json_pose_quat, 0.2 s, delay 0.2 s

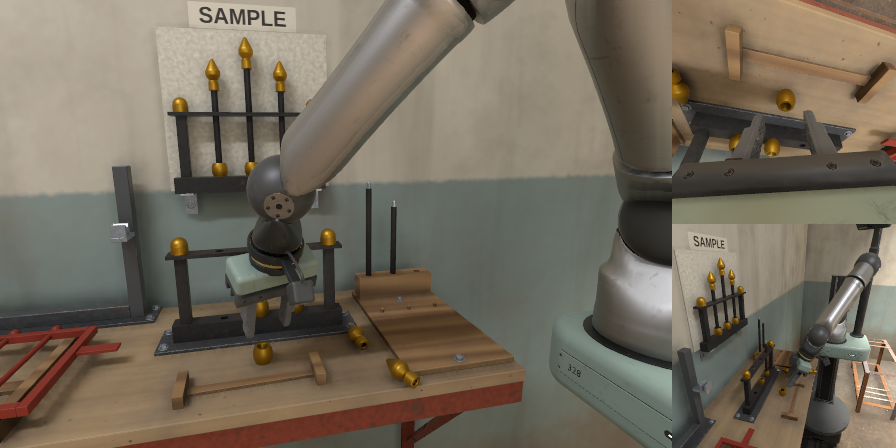R 540 -162 67, 10 -42 -90, 94 33 -5, 45. Base. Camera 550 364 312, -21 -96 -19, -98 21 -1
{"arm": {"position": [0.540, -0.162, 0.067], "rotation": [0.166, 0.557, 0.800, -0.150], "gripper": 0.045}, "base": [0.000, 0.000, 0.000]}

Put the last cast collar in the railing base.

{"arm": {"position": [0.548, -0.145, 0.046], "rotation": [0.255, 0.638, 0.678, -0.260]}}
